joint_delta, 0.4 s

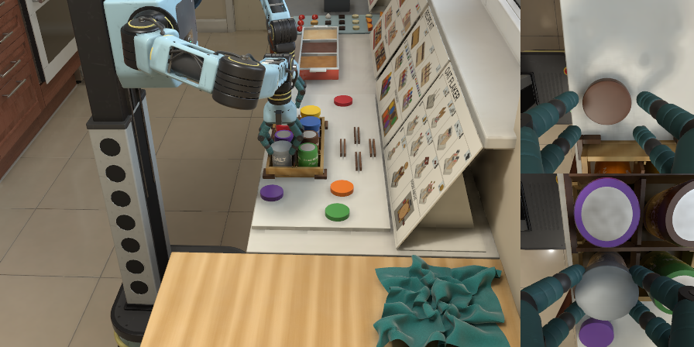R joints 87 40 -109 123 76 -74 85, 350 -104 841, 0 0 -100, 100 0 0, 37, tips 20 -27 130, 19 27 130, -19 27 130, -19 -27 130. L joints 88 61 -116 129 -110 69 72, 341 204 819, 1 0 -100, 100 0 1, 52, tips 19 34 131, 19 -34 131, -19 -34 131, -19 34 131. Torso joints 687. Base. Camera 480 -1524 1673, -11 84 -54, 99 10 -5

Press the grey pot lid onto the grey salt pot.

R501502503504503497501487t500502500i500496499m500496499r500504499 L502502501504500502501499i500500500m500500500r500500500 B500500500
